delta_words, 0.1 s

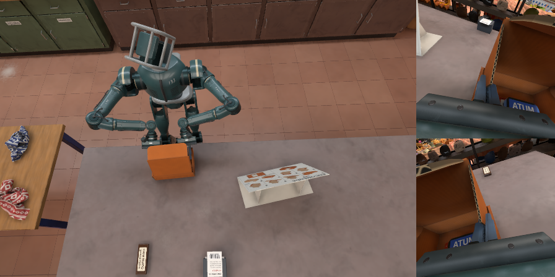R -382 1277 448, 2 49 -87, -100 3 0, 2. L -165 1280 466, 13 48 -87, -99 -3 -16, 2. Base. Camera 1414, -4 91 42, 100 4 0

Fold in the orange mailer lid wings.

R right 1 down 9 away 6 tipnear 5 ccw 1 tipright 1 close 2 L left 4 down 8 away 6 tipnear 5 cw 1 close 2 B500500500
